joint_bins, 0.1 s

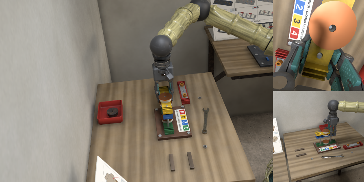R joints 118 44 77 100 -69 -91 -24, 740 -187 116, 1 3 -100, 98 -21 1, 38. Torso joints 432. Camera 1057 947 951, -14 -82 -56, -96 24 -11

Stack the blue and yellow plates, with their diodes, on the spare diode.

128 128 127 128 128 129 128 63 128
